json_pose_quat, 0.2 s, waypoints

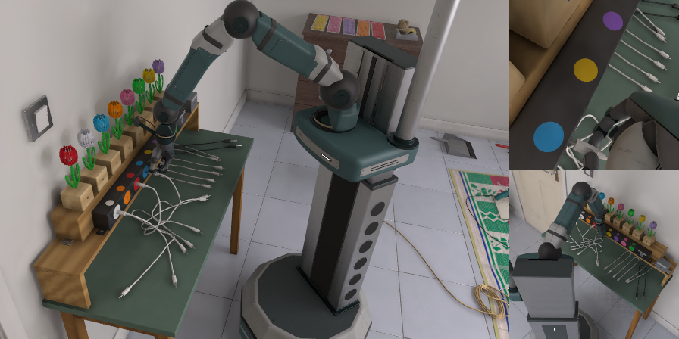R 540 -256 161, 54 31 -78, -63 -46 -62, 1, tips 17 35 106, 20 55 108, 7 45 63. Base. Camera 878 855 1040, -44 -68 -59, -86 50 7
{"arm": {"position": [0.540, -0.256, 0.161], "rotation": [0.278, -0.837, 0.437, -0.179], "gripper": 0.001, "thumb": [0.017, 0.035, 0.106], "index": [0.020, 0.055, 0.108], "middle": [0.007, 0.045, 0.063]}, "base": [0.000, 0.000, 0.000]}

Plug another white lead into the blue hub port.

{"arm": {"position": [0.542, -0.257, 0.161], "rotation": [0.280, -0.836, 0.436, -0.179], "gripper": 0.000, "thumb": [0.021, 0.058, 0.091], "index": [0.024, 0.034, 0.091], "middle": [0.007, 0.045, 0.064]}, "base": [0.000, 0.000, 0.001]}
